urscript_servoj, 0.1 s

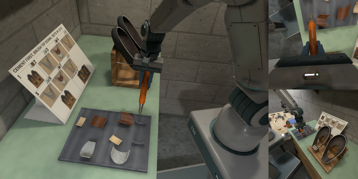R joints -4 26 -62 128 40 49 24, 326 -261 169, 7 9 -99, 94 -33 4, 25. Torso joints 555. Camera 501 311 665, -17 -73 -66, -98 19 4
servoj([-0.0677, 0.4545, -1.0774, 2.2297, 0.7028, 0.8569, 0.4235])
rq_move(197)
set_torso([0.555])

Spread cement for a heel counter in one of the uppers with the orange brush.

servoj([0.0818, 0.5343, -0.9074, 2.2419, 0.8792, 0.9974, 0.2803])
rq_move(255)
